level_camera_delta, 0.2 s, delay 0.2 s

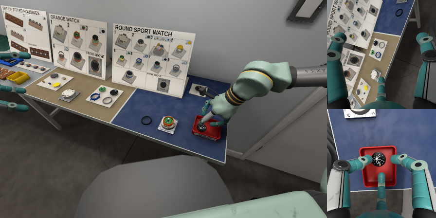R 174 442 320, -30 95 13, 78 17 60, 44, tips 0 -30 147, 26 15 146, -26 15 147. L -400 243 297, 66 59 46, 43 21 -88, 142, tips 0 82 147, 71 -41 147, -71 -41 147. Base. Camera 498, 0 76 65, 100 0 0

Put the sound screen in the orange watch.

R507473565500559484501i501500500m500500499 L499500500500500500500 B500500500
